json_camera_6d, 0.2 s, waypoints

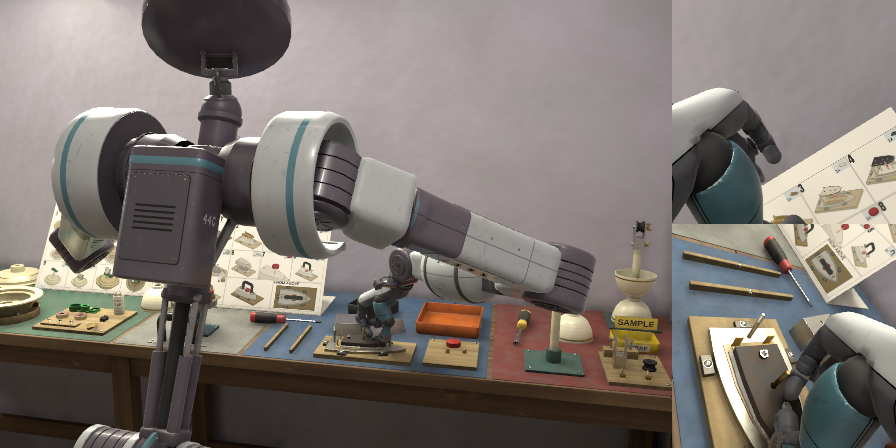R 99 292 1794, 1 98 19, -55 -16 82, 2, tips 24 42 134, 27 75 136, 8 54 89. L -215 -76 2068, 8 84 53, -24 53 -81, 39, tips 22 -17 145, 22 -99 147, 9 -54 92. Base. Camera 677, 0 -98 -20
{"right": {"position": [0.099, 0.292, 1.794], "rotation": [-0.833, 0.112, -0.541, -0.553, -0.155, 0.819], "gripper": 0.002, "thumb": [0.024, 0.042, 0.134], "index": [0.027, 0.075, 0.136], "middle": [0.008, 0.054, 0.089]}, "left": {"position": [-0.215, -0.076, 2.068], "rotation": [0.968, 0.057, -0.243, -0.235, 0.534, -0.812], "gripper": 0.039, "thumb": [0.022, -0.017, 0.145], "index": [0.022, -0.099, 0.147], "middle": [0.009, -0.054, 0.092]}, "base": [0.000, 0.000, 0.000]}

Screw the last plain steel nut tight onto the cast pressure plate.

{"right": {"position": [0.099, 0.293, 1.793], "rotation": [-0.812, 0.113, -0.573, -0.584, -0.152, 0.797], "gripper": 0.000, "thumb": [0.024, 0.048, 0.134], "index": [0.027, 0.070, 0.135], "middle": [0.008, 0.055, 0.093]}, "left": {"position": [-0.216, -0.075, 2.068], "rotation": [0.969, 0.045, -0.245, -0.230, 0.534, -0.813], "gripper": 0.039, "thumb": [0.022, -0.018, 0.146], "index": [0.022, -0.098, 0.147], "middle": [0.009, -0.054, 0.092]}, "base": [0.000, 0.000, 0.000]}
